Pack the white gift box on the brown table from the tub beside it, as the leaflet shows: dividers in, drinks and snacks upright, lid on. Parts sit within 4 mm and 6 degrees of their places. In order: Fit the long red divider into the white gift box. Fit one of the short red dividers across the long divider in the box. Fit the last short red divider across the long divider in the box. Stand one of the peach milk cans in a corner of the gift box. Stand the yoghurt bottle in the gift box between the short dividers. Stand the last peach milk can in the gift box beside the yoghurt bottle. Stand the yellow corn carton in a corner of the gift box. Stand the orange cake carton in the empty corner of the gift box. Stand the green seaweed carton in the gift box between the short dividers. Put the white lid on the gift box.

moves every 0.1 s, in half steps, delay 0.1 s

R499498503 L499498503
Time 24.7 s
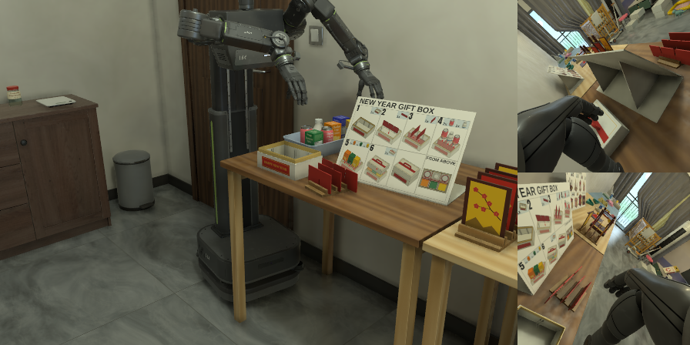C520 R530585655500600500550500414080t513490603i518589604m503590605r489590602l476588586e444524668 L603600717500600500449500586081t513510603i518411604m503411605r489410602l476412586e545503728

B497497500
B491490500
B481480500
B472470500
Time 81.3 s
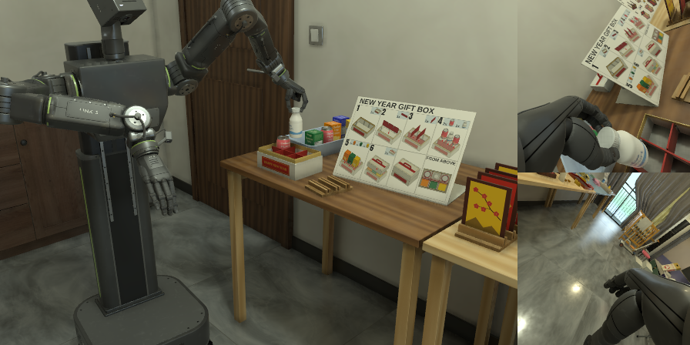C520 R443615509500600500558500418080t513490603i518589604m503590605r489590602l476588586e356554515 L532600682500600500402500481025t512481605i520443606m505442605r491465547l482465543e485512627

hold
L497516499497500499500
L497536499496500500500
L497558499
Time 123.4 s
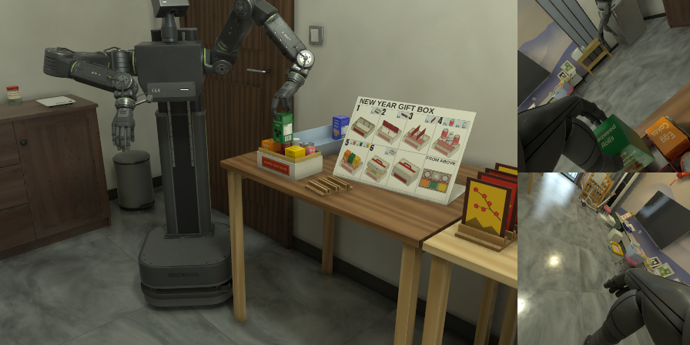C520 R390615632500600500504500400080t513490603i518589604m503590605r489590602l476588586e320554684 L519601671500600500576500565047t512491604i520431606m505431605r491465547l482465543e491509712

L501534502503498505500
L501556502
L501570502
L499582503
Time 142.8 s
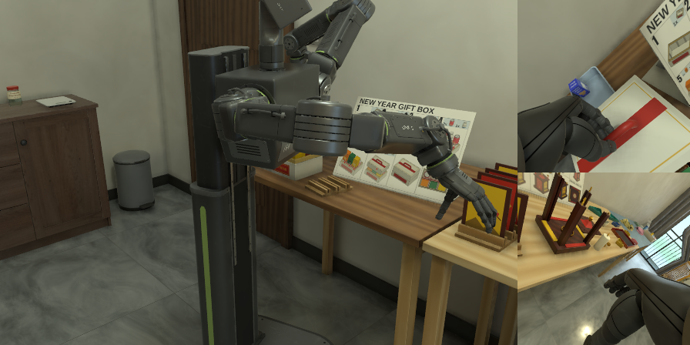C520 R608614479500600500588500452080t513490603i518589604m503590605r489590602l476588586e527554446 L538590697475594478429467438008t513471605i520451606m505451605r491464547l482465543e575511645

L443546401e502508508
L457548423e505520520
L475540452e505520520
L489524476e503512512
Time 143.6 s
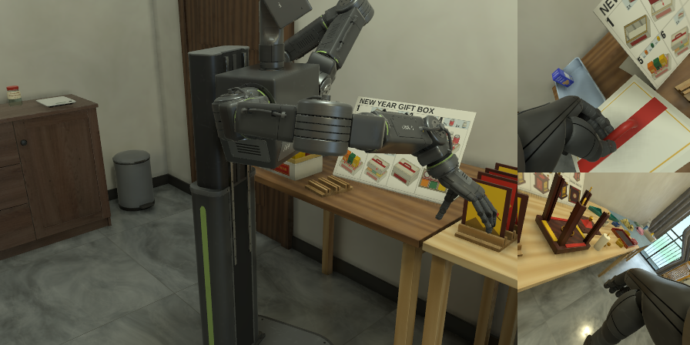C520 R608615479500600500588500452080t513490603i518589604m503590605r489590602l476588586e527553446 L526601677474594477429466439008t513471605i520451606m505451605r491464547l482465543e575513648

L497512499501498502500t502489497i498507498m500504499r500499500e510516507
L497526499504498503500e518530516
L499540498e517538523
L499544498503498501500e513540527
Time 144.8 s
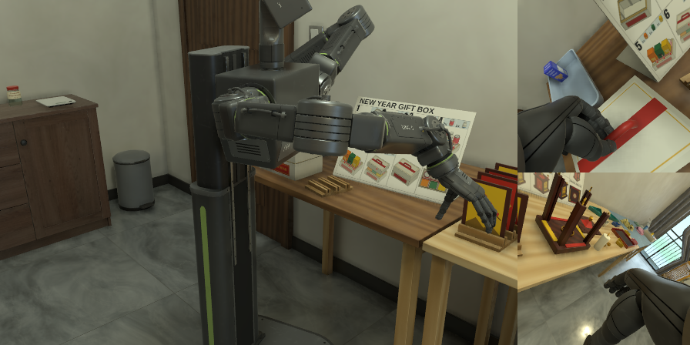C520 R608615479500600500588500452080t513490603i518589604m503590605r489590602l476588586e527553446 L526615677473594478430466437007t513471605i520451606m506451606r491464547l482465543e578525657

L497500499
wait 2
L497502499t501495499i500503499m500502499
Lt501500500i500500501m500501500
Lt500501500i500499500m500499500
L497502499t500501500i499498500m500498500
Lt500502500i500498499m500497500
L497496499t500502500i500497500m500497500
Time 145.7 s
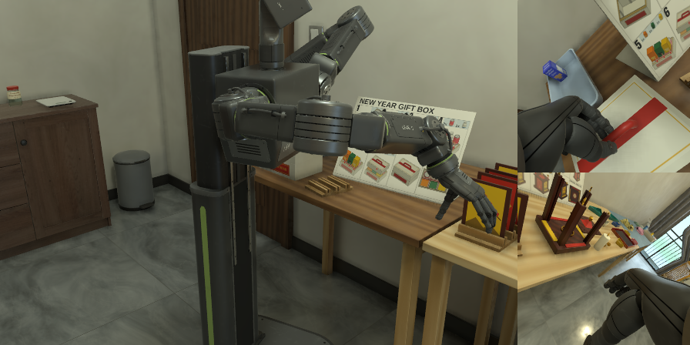C520 R608615479500600500588500452080t513490603i518589604m503590605r489590602l476588586e527553446 L526616677473594479430466437011t512473605i520450606m506450606r491464547l482465543e577525657

L497474499t500507499i500492499m500493499r500502502l500501502
L497444499t500500499i500498499m500500499r500501502
L501410497t500504499i500495499m500496499r500502505l501502504
L507384492t500508500i500492500m500492500r500500504l500500503e519442427
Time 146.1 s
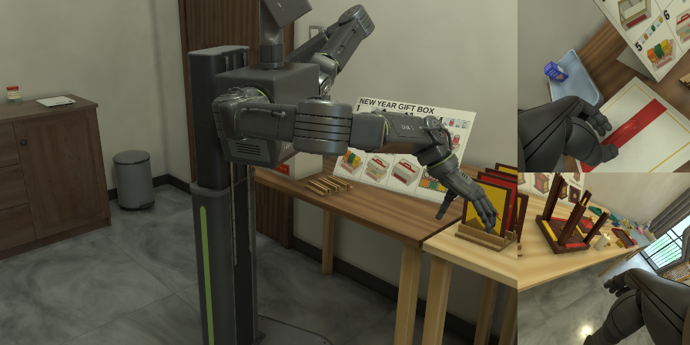C520 R608615480500600500588500452080t513490603i518589604m503590605r489590602l476588586e527553446 L526612677473594478430466437020t512478605i519445605m506445605r491465549l482466544e578524655

L516370486t500514500i500486500m500486500r500500503l500500503e507420402
L519370480t500513500i500487500m500486500r500500502l500500502e500418392
L522390476e498432397
L521416479r500500502e499450412
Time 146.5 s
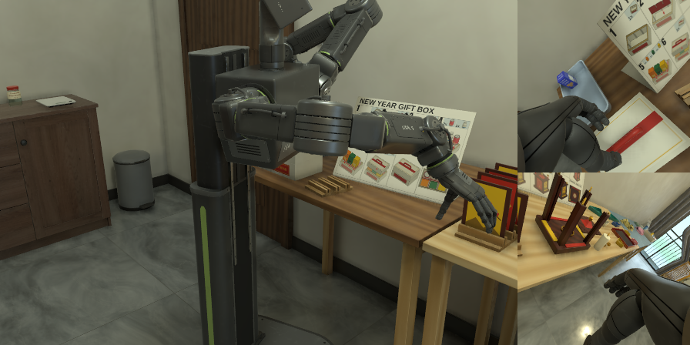C520 R608615479500600500588500452080t513490603i518589604m503590605r489590602l476588586e527554446 L529592675473594479430466437043t512489605i520433605m506433605r491465553l482466548e581512640

L516450486l500500501e498470444
hold
Lr500501501
hold
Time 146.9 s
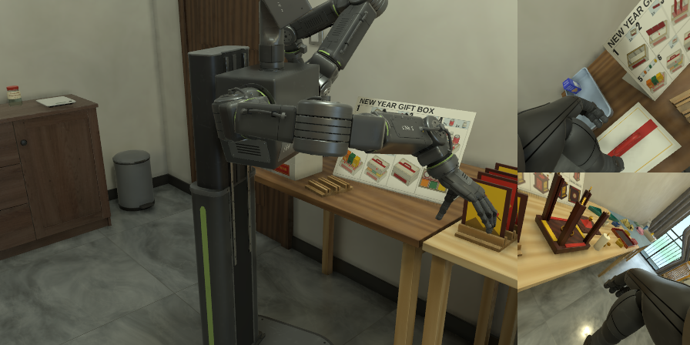C520 R608615479500600500588500452080t513490603i518589604m503590605r489590602l476588586e527553446 L532581672473594479430466437051t512492604i520429605m506428605r491466555l482467549e581505629

hold
hold
hold
hold
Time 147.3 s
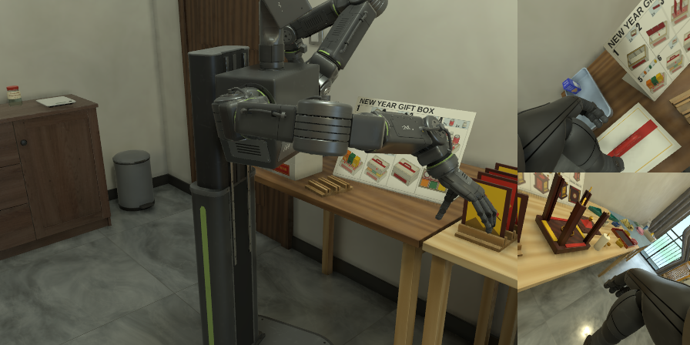C520 R608615479500600500588500452080t513490603i518589604m503590605r489590602l476588586e527553446 L532581672473594479430466437051t512493604i520429605m506428605r492466555l481466549e580505629

hold
hold
hold
hold
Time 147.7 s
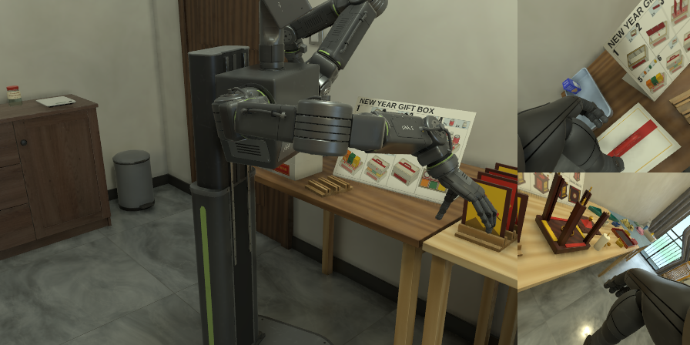C520 R608615479500600500588500452080t513490603i518589604m503590605r489590602l476588586e527553446 L532581672473594478430466437051t512493604i520429605m506428605r492467555l481466549e580505629

hold
hold
hold
hold
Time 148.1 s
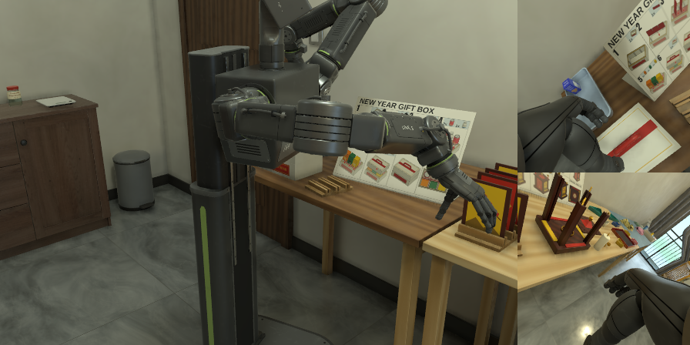C520 R608615479500600500588500452080t513490603i518589604m503590605r489590602l476588586e527553446 L532581672473594478430466437051t512493604i520429605m506428605r492467555l481466549e580505629

done
